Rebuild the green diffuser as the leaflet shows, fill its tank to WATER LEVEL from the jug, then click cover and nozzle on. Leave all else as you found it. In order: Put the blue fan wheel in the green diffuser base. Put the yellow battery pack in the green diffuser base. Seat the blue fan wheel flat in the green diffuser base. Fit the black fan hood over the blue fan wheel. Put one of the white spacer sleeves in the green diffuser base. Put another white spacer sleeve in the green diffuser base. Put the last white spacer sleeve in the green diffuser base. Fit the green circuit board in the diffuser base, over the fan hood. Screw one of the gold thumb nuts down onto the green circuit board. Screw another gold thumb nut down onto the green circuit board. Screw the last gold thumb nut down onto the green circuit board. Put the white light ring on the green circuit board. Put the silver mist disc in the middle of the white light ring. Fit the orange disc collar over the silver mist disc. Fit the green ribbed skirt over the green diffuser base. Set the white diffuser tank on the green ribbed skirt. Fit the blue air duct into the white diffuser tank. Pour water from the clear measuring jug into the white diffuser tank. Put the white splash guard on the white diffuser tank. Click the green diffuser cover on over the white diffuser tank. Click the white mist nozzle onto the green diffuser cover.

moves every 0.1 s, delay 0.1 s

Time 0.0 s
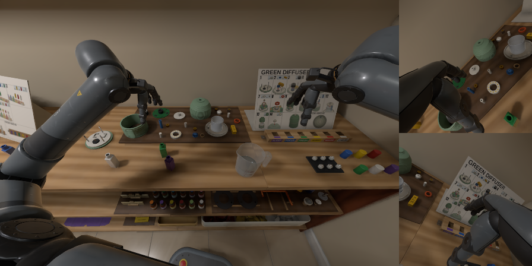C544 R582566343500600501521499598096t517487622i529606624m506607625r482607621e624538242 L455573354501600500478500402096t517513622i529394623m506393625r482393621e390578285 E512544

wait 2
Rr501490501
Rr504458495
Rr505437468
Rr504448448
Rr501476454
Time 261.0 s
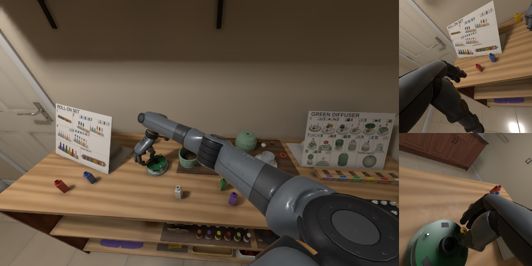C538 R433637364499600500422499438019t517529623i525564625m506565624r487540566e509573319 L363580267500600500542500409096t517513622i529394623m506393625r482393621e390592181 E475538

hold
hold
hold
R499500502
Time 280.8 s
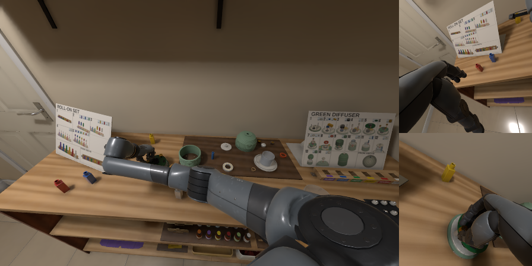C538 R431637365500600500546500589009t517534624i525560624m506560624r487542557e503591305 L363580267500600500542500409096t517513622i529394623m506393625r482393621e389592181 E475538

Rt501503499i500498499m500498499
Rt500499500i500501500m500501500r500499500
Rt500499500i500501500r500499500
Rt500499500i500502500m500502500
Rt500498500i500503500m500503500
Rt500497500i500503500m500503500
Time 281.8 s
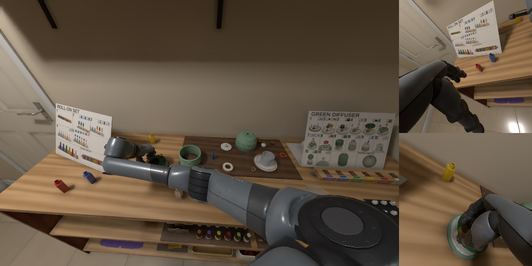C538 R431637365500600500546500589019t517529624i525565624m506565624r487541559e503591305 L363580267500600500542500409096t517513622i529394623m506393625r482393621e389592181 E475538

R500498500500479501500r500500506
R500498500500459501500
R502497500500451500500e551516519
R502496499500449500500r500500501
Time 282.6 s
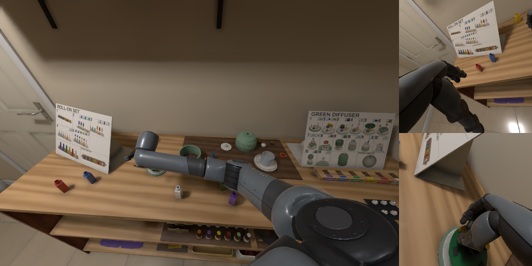C538 R432636365501600500427500569019t517529624i525565624m506565624r487540567e535596317 L363580267500600500542500409096t517513622i529394623m506393625r482393621e390592181 E475538

R501498502499450501500
R501498502499451501500
R500499502499452501500
R499498502499453501500
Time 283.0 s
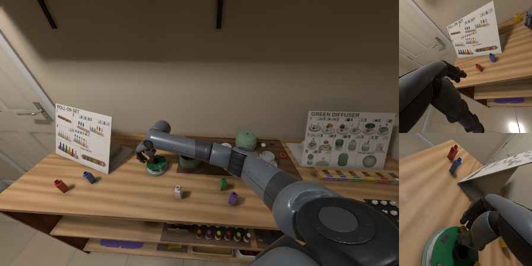C538 R432636365501600500400501501018t517530624i525565624m506565624r487541567e533587322 L363580267500600500542500409096t517513622i529394623m506393625r482393621e389592181 E475538

R499498500499462502500t500499500
R499499500499475502500
R501500500500482500500
R501500500500485500500
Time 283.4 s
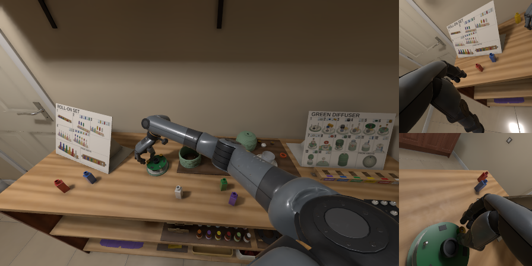C538 R432636365499600500408499460019t517529624i525565624m506565624r487541567e523581322 L363580267500600500542500409096t517513622i529394623m506393625r482393621e390592181 E475538

R500500500500485500500
R499500501500485500500
R500501500500489500500
R500503498
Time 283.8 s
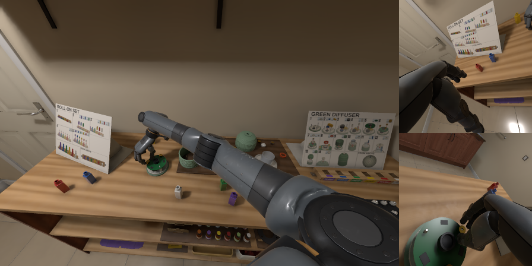C538 R432636365499600500420499439019t517529624i525565624m506565624r487541567e505570317 L363580267500600500542500409096t517513622i529394623m506393625r482393621e390592181 E475538

R502503499
R502501500
hold
hold
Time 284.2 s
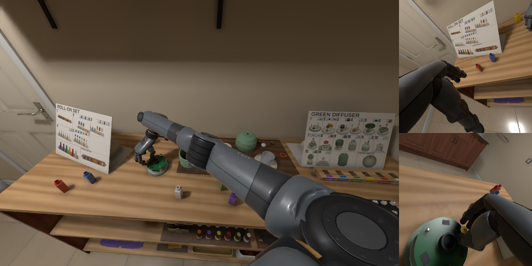C538 R432637365499600500421499439020t517529624i525565624m506565624r487541567e503570316 L363580267500600500542500409096t517513622i529394623m506393625r482393621e389592181 E475538

hold
hold
Rt500503500i500498500m500497500
Rt500505500i500496500m500495500
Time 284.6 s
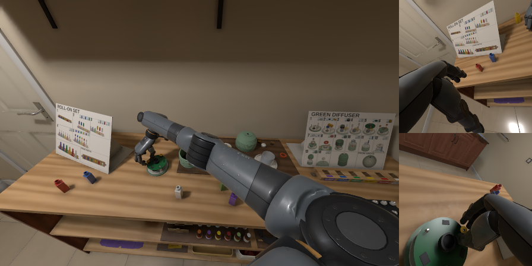C538 R432637365499600500421500439019t517529624i525565624m506565624r487541567e504570317 L363580267500600500542500409096t517513622i529394623m506393625r482393621e390592181 E475538

Rt500505500
Rt500500499i500496500m500495500
Rt500499500i500496500m500495500
Ri500496500m500500499
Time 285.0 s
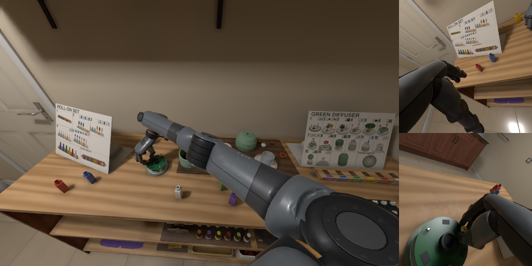C538 R432637365499600500421500439013t517531624i525561625m506560625r487541567e504570316 L363580267500600500542500409096t517513622i529394623m506393625r482393621e389592181 E475538

Rt500501500i500501500m500499499
Rt501507498i500499499m500498499r500500499
Rt501511497i500497499m500495499r500500497
hold
R500500500500501500500i500496499m500495498r500500497e503505502
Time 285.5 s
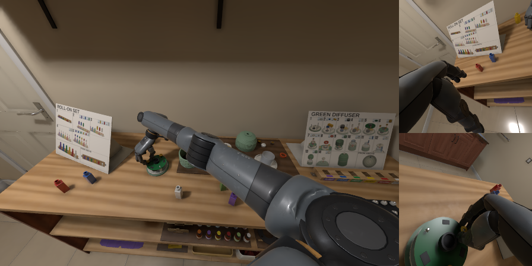C538 R432637365499600500421500439010t517532623i525559624m506558625r487541565e504570316 L363580267500600500542500409096t517513622i529394623m506393625r482393621e389592181 E475538

R499500501500506500500t501508498m500495498r500500497e523517509
R499500501500511500500r500500497
R501500500500513500500t501509498m500495498r500500497
R501500499500514500500i500496499r500500497
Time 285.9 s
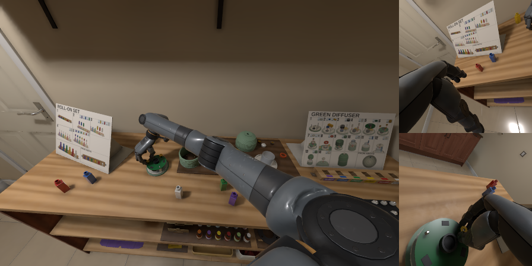C538 R432637365500600500414500448010t517532623i525559624m506558625r487541561e512576320 L363580267500600500542500409096t517513622i529394623m506393625r482393621e390592181 E475538

R501500499500514500500t501511497i500495498m500494497
R500500499500513500500t501512496i500494498m500493497r500501498
R500501499500513500500r500501498
R500501500500523500500
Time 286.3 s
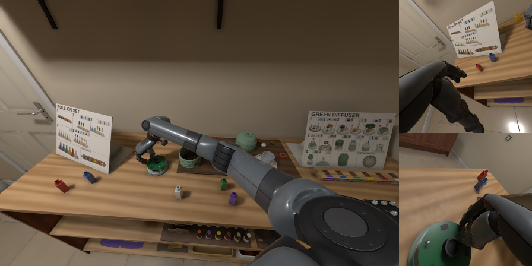C538 R432637365500600500406500467009t517533623i525559624m506558624r487541558e523583322 L363580267500600500542500409096t517513622i529394623m506393625r482393621e390592181 E475538

R500501500500537499500r500501499
R500501499500545500500
R500501499500548501500
R499501499500549500500
